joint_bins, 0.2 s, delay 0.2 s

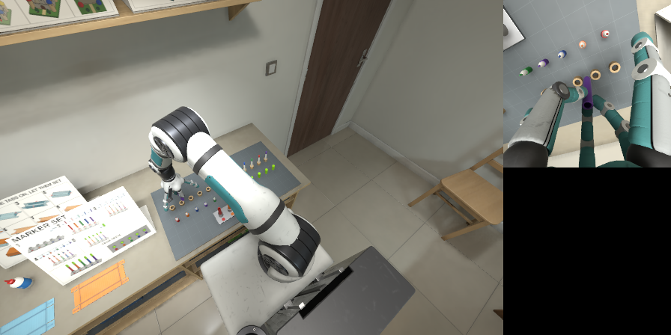R joints -20 54 90 0 35 7, 604 197 147, 0 0 -100, 98 22 0, 10, tips 0 -12 145, 93 -30 144, 8 11 145, -7 11 146, -91 -30 144. Torso joints 862. Base. Camera 5 148 1000, 50 -33 -80, -55 -84 0

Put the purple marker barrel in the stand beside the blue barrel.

142 118 147 128 119 119 0 128 128 128 128 128 128 128 128 128 128 128 128 128 128 128 128 128 128 128
